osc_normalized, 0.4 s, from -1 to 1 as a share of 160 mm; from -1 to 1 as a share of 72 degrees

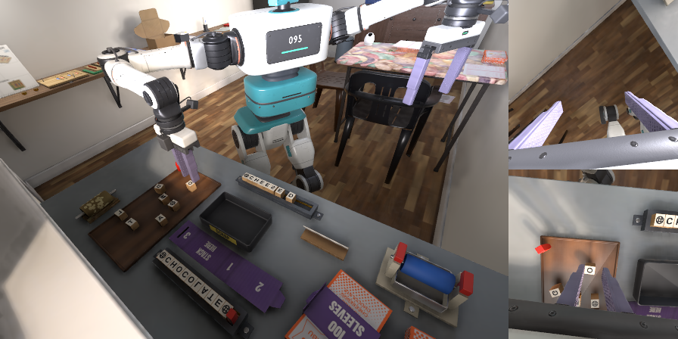R 304 -447 66, 0 1 -100, 89 46 0, 36. L 481 229 227, 0 0 -100, 0 -100 0, 128. Camera 873 -435 526, -71 25 -66, 39 92 -8

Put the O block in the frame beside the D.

[-0.018, -0.028, -0.012, -0.005, -0.002, 0.001, 0.44, 0.000, 0.000, 0.000, 0.000, 0.000, 0.000, -1.00]
